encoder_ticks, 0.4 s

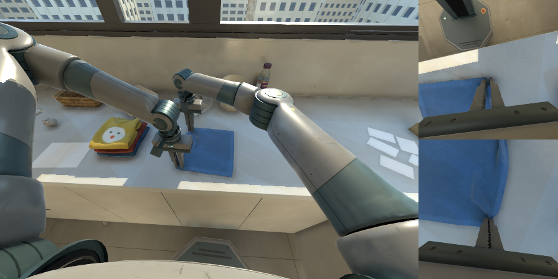R joints 85 -10 -88 55 85 -89 66, 661 160 16, 0 0 -100, 2 100 0, 3. L joints 111 36 -123 133 88 -64 92, 438 165 16, 0 0 -100, 2 100 0, 13. Torso joints 668. Base. Head 6 48. Camera 133 10 522, 67 7 -74, 10 -99 0
3021,1935,1045,2676,3010,1032,2805,3,3306,2456,649,3565,3049,1323,3096,13,668,0,0,2048,2113,2589

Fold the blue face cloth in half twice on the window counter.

3018,1934,1044,2673,3009,1033,2803,4,3303,2453,649,3563,3046,1324,3098,8,668,0,0,2048,2113,2588
